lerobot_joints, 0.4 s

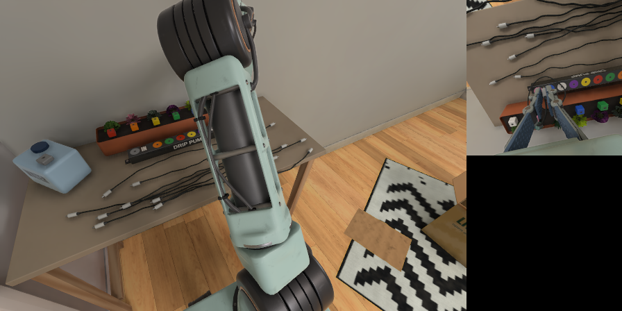R joints -7 35 -42 78 29 69 -42, 588 -180 931, 14 2 -99, -8 100 0, 11. Torso joints 209. Base. Camera -7 100 1347, 63 -30 -71, -43 -90 0
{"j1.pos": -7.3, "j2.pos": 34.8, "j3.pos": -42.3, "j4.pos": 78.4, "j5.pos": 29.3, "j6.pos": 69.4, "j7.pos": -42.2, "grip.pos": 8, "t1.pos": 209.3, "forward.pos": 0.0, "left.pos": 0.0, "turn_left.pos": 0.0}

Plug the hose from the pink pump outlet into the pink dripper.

{"j1.pos": 5.1, "j2.pos": 34.9, "j3.pos": -35.6, "j4.pos": 78.6, "j5.pos": 41.0, "j6.pos": 64.1, "j7.pos": -66.5, "grip.pos": 0, "t1.pos": 209.5, "forward.pos": 0.0, "left.pos": 0.0, "turn_left.pos": 0.0}
